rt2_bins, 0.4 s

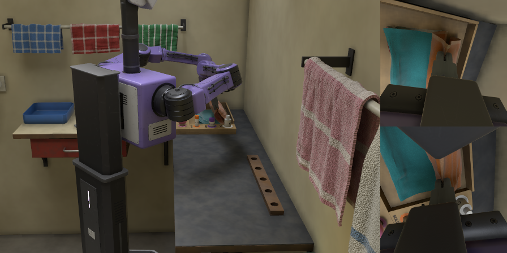R 600 69 103, 35 1 -94, 72 -64 26, 2. L 721 206 103, 34 1 -94, 73 -64 26, 2. Base. Camera -905 -1304 735, 65 67 -34, 72 -69 1

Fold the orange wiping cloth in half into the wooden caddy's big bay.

0 118 137 117 133 134 128 255 118 136 117 133 135 128 255 128 128 128
